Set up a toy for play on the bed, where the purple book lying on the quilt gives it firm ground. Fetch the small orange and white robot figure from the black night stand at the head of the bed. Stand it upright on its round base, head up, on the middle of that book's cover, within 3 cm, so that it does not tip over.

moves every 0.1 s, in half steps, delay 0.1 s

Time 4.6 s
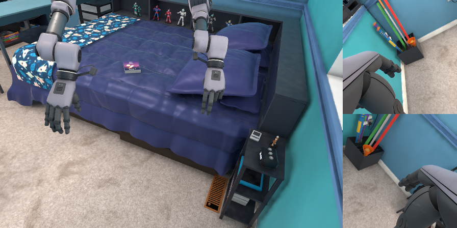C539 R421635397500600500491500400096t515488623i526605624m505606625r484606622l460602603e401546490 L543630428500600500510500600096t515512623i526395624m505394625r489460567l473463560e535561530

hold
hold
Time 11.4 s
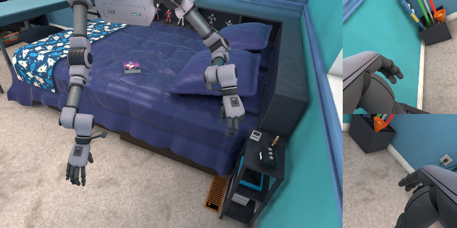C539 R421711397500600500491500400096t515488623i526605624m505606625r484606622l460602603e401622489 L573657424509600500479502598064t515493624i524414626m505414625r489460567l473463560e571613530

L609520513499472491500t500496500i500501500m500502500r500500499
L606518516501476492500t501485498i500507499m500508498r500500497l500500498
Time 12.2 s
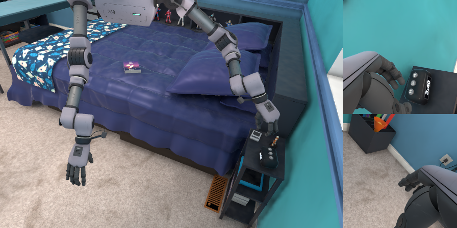C539 R421711397500600500491500400096t515488623i526605624m505606625r484606622l460602603e401622489 L617665431519598506446505584034t515476624i523428625m505427625r489460566l473463560e577605528

L592516528502482494500
L572514524502486494500
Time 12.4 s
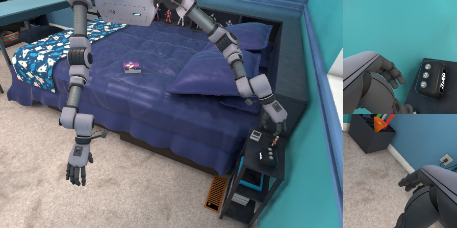C539 R421711397500600500491500400096t515488623i526605624m505606625r484606622l460602603e401622489 L628666435521597509440505580039t515480625i523426625m505426625r489460566l473463560e577604526

L549510517501492496500
L525504508499496497500
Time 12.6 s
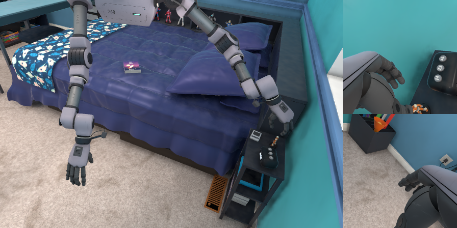C539 R421711397500600500491500400096t515488623i526605624m505606625r484606622l460602603e401622489 L635668437521597510437505577040t515481625i523426625m505425625r489460566l473463560e576605524

hold
L500500500
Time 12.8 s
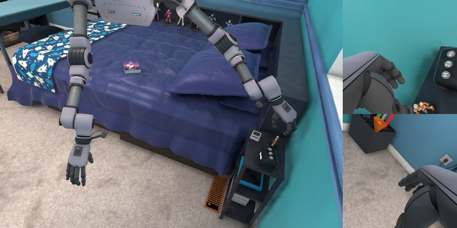C539 R421711397500600500491500400096t515488623i526605624m505606625r484606622l460602603e401622489 L639668439522597511435506575040t515481625i523426625m505425625r489460566l473463560e576605523

hold
L500504500503500499500t500497499i500501500m500501500
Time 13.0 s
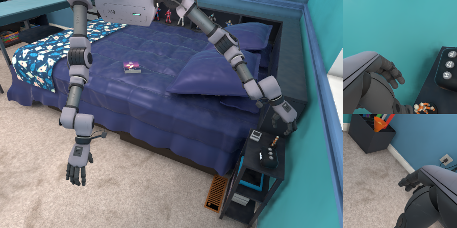C539 R421711397500600500491500400096t515488623i526605624m505606625r484606622l460602603e401622489 L640668439522597511435507575040t515481625i523426625m505425625r489460566l473463560e576605523

L501518503504502495500i500501500m500499500
L504536506508504490500t500492499i500503500m500503500r500500499l500500499
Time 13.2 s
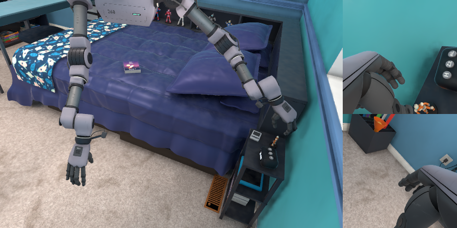C539 R421711397500600500491500400096t515488623i526605624m505606625r484606622l460602603e401622489 L640668439522597511435507575040t515481625i523426625m505425625r489460566l473463560e575606523

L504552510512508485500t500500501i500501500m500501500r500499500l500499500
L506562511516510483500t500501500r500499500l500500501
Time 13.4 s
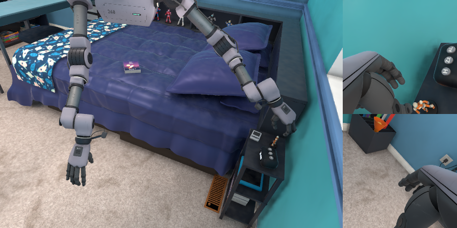C539 R421711397500600500491500400096t515488623i526605624m505606625r484606622l460602603e401622489 L640671439524596513435506576037t515478624i523427625m505425625r489460566l473463560e573608521

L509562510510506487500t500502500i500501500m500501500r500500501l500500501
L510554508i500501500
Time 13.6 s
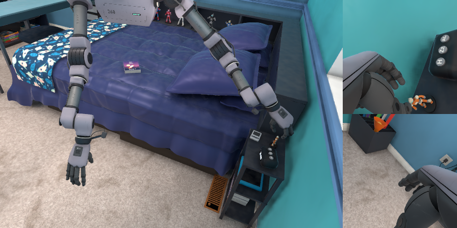C539 R421711397500600500491500400096t515488623i526605624m505606625r484606622l460602603e401622489 L641678441532593518439506579035t515477624i523428625m505427625r489459566l473462560e569613518

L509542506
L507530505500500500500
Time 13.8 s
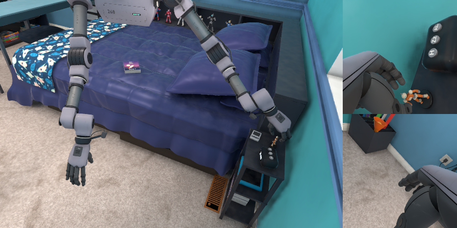C539 R421711397500600500491500400096t515488623i526605624m505606625r484606622l460602603e401622489 L642684442534592519440506580034t515477624i523429625m505428625r489460566l473462560e565615514

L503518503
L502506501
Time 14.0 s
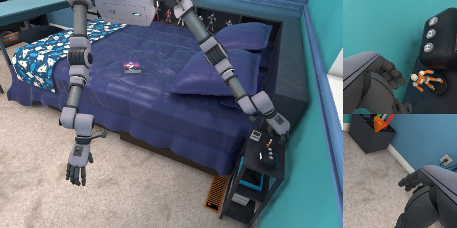C539 R421711397500600500491500400096t515488623i526605624m505606625r484606622l460602603e401622489 L643688442534592519440506580034t515477624i523429625m505428625r489460567l473462560e563616511

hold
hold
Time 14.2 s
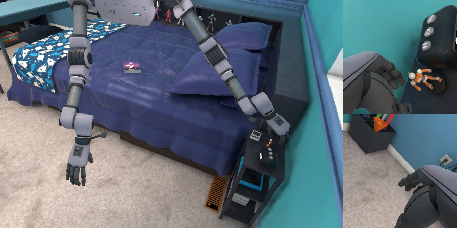C539 R421711397500600500491500400096t515488623i526605624m505606625r484606622l460602603e401622489 L643688442534592519440506580034t515477624i523429625m505428625r489460567l473462560e563616511

L491498494499490502500
L483496489498480506500
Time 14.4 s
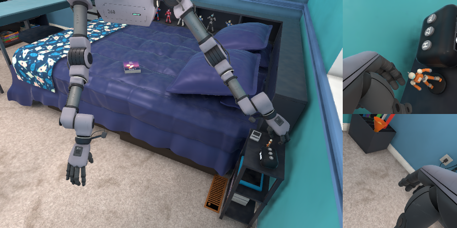C539 R421711397500600500491500400096t515488623i526605624m505606625r484606622l460602603e401622489 L643688442534592519440506580034t515477624i523429625m505428625r489460567l473462560e563616510

L476496484497472507500
L478498485498466510500
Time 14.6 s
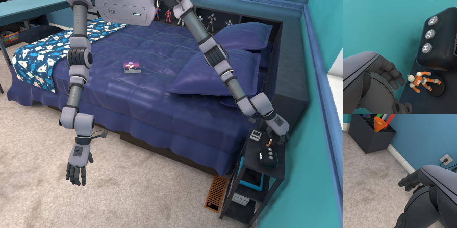C539 R421711397500600500491500400096t515488623i526605624m505606625r484606622l460602603e401622489 L641688441531593520435506575034t515477624i523429625m505428625r489460567l473462560e562617509

L480500486498466510500
L483498484496468509500
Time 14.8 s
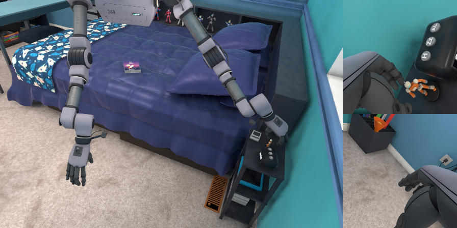C539 R421711397500600500491500400096t515488623i526605624m505606625r484606622l460602603e401622489 L639688440525594523426504567034t515477624i523429625m505428625r489460567l473462560e560617506

L485500488497474507500
L488500491498478506500
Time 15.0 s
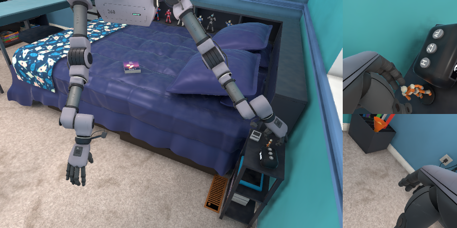C539 R421711397500600500491500400096t515488623i526605624m505606625r484606622l460602603e401622489 L637688439521595524420502560034t515477624i523429625m505428625r489460567l473462560e558616501

L487502490499484504500
L484502487499490502500
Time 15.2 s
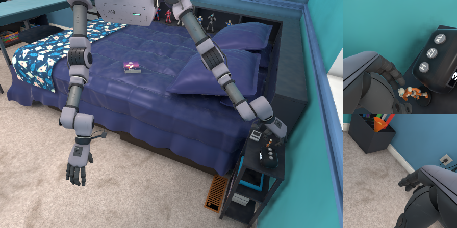C539 R421711397500600500491500400096t515488623i526605624m505606625r484606622l460602603e401622489 L636688438516596524415501553034t515477624i523429625m505428625r489460567l473462560e557615497

L488502491499494502500
hold
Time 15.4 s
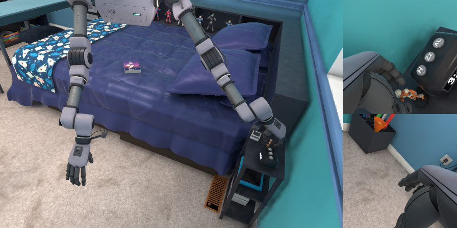C539 R421711397500600500491500400096t515488623i526605624m505606625r484606622l460602603e401622489 L634688436514596524412500548034t515477624i523429625m505428625r489460567l473462560e556615495

hold
L500498500
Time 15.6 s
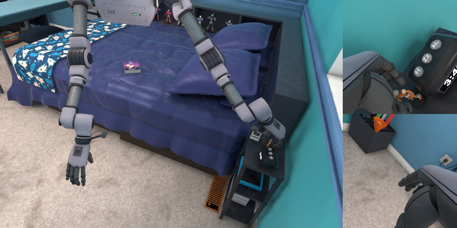C539 R421711397500600500491500400096t515488623i526605624m505606625r484606622l460602603e401622489 L633688436513596525411500546034t515477624i523429625m505428625r489460567l473462560e555614494

hold
hold
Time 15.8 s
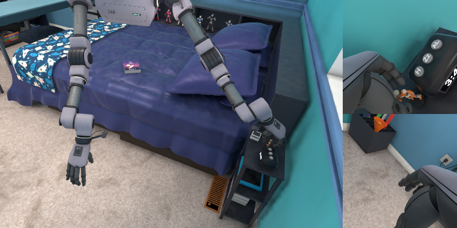C539 R421711397500600500491500400096t515488623i526605624m505606625r484606622l460602603e401622489 L633688436513596525411500546034t515477624i523429625m505428625r489460567l473462560e555614494

Lt500499500i500501500m500501500
Lt500496500i500504500m500504500
Li500504500
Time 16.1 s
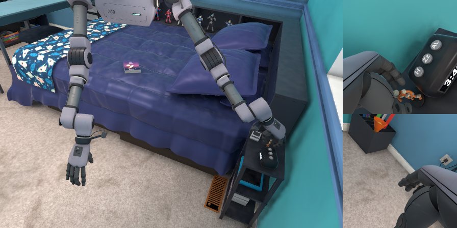C539 R421711397500600500491500400096t515488623i526605624m505606625r484606622l460602603e401622489 L633688436513596525411500546034t515477624i523429625m505428625r489460567l473462560e555615495

Lt500496500i500505500m500504500
Lt500497500i500505500m500504500
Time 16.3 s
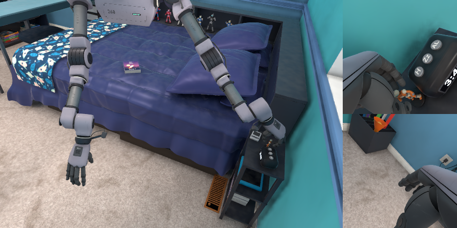C539 R421711397500600500491500400096t515488623i526605624m505606625r484606622l460602603e401622489 L633688436513596525411500547028t515474624i522432625m505431625r489460567l473462560e555615495

Lt500497500i500505500m500504500
Lt500497500i500505500m500504500
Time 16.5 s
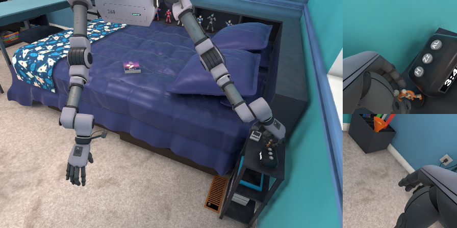C539 R421711397500600500491500400096t515488623i526605624m505606625r484606622l460602603e401622489 L633688436513596525411500547023t515472624i522435625m505433625r489460567l473462560e555615495

Lt500497500i500505500m500504500
Lt500497500i500505500m500504500
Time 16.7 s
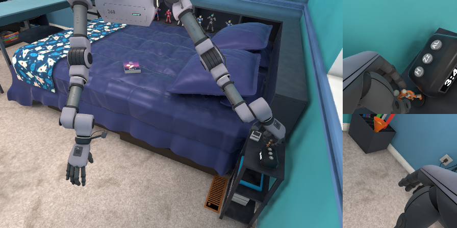C539 R421711397500600500491500400096t515488623i526605624m505606625r484606622l460602603e401622489 L633688436513596525411500547019t515471624i522438625m505436625r489460567l473462560e555615495

Lt500496500i500505500m500504500
Lt500496500i500505500m500504500
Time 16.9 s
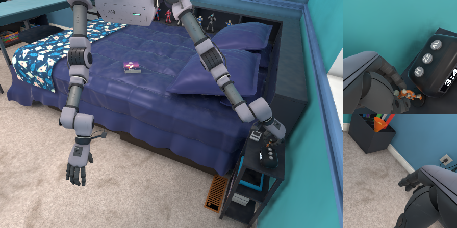C539 R421711397500600500491500400096t515488623i526605624m505606625r484606622l460602603e401622489 L633688436513596525411500547015t515469624i522440625m505438625r489460567l473462560e555615495

Lt500496500i499505500m500504500
Lt500496500i499506500m500504500
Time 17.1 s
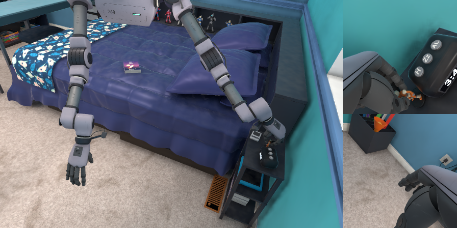C539 R421711397500600500491500400096t515488623i526605624m505606625r484606622l460602603e401622489 L633688436513596525411500547009t515467624i521444626m505441625r489460567l473462560e555615495

Lt500501500i500501499m500505500
Lt500495498i500504498m500501499r500500499l500500499
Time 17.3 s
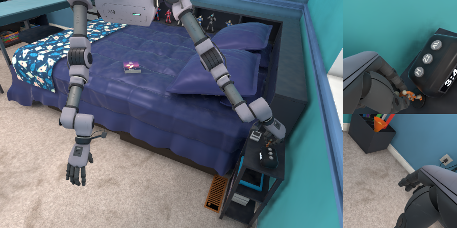C539 R421711397500600500491500400096t515488623i526605624m505606625r484606622l460602603e401622489 L633688436513596525411500547007t515466624i521445626m505442625r489460567l473462560e555615495

Lt501488496i500505497m500502498r500500497l500500497
L500498500t502483494i499507497m500503497
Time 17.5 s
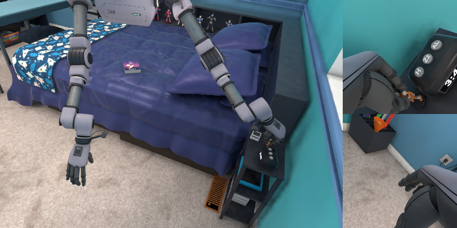C539 R421711397500600500491500400096t515488623i526605624m505606625r484606622l460602603e401622489 L633688436513596525411500547006t515467624i521446625m505445625r489460566l473462560e555615495

L501486503t502486495r500500497l500500497
L500468504t502487496i499509497m500505498r500500497
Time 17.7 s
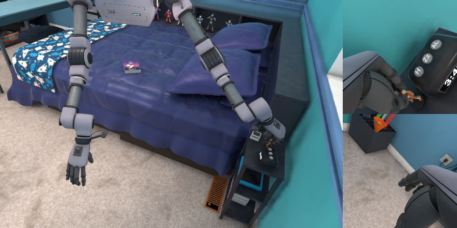C539 R421711397500600500491500400096t515488623i526605624m505606625r484606622l460602603e401622489 L633688436513596525411500547004t515464624i521446625m505444625r489460564l473462558e555615495

L494442509t502488497r500500497l500500498
L486420509r500500497l500500498
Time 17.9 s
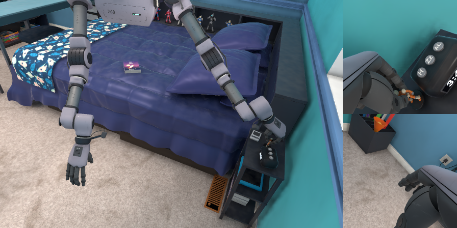C539 R421711396500600500491500400096t515488623i526605624m505606625r484606622l460602603e401622489 L633686436513596525411500547004t515463623i521445625m505444624r489460563l473462556e557615498

L470408510
L452402507500502500500t502488496r500499497l500499498
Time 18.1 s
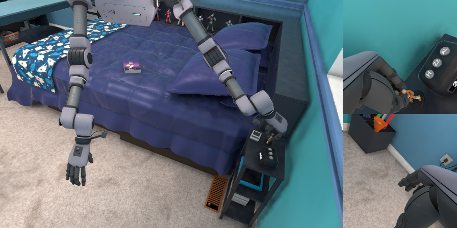C539 R421711397500600500491500400096t515488623i526605624m505606625r484606622l460602603e401622489 L632677437513596524411500547004t515464624i521446626m505444625r489460560l473462555e562616506

L431412505
L417426504
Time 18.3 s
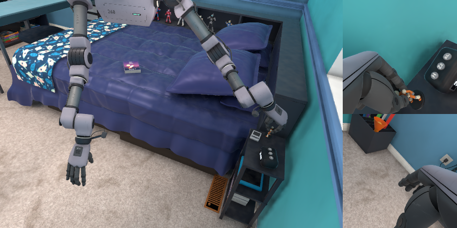C539 R421711397500600500491500400096t515488623i526605624m505606625r484606622l460602603e401622489 L629669438513596524412501547004t515464624i521446626m505444625r489460559l473462554e567613514

L403444500501500503500r500499498l500499498
L396458497
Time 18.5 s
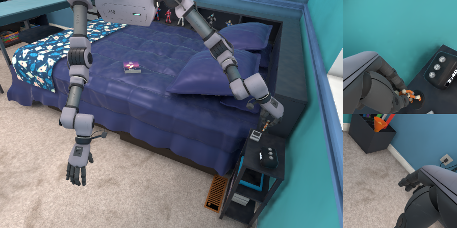C539 R421711397500600500491500400096t515488623i526605624m505606625r484606622l460602603e401622489 L619659438514596524412501548004t515464624i521446626m505444625r488459558l473461553e570611519

L388474494
L386486494
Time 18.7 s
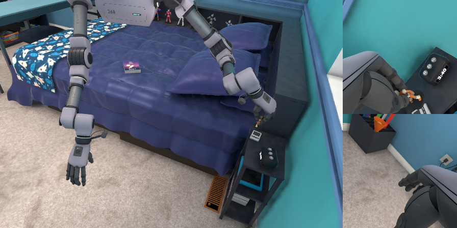C539 R421711397500600500491500400096t515488623i526605624m505606625r484606622l460602603e401622489 L608654438514596524412501548004t515464624i521446626m505444625r488458556l472461552e570612521

L383498490501502503500
L383506490
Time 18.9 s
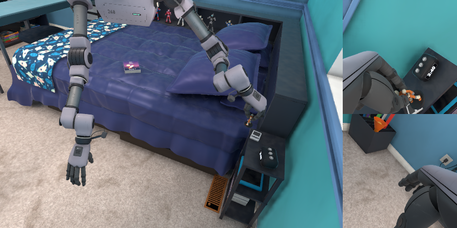C539 R421711397500600500491500400096t515488623i526605624m505606625r484606622l460602603e401622489 L596653438514596524412501548004t515464624i521446626m505444625r488458556l472461551e565618520

L383514490
L388518490500500500500
